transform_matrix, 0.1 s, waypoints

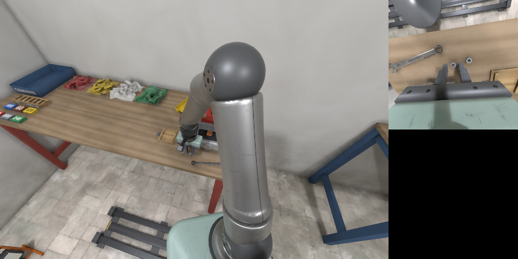R 436 85 29, 0 0 -100, 47 88 0, 27. Head -10 48. Camera 10 137 680, 65 -11 -75, -17 -99 0
matrix: -0.883 0.469 0.000 0.436 0.469 0.883 -0.002 0.085 -0.001 -0.001 -1.000 0.029; gripper: 0.027
head: -0.171 0.844

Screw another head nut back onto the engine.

matrix: -0.882 0.471 0.003 0.436 0.471 0.882 -0.001 0.085 -0.003 0.000 -1.000 0.023
head: -0.173 0.844
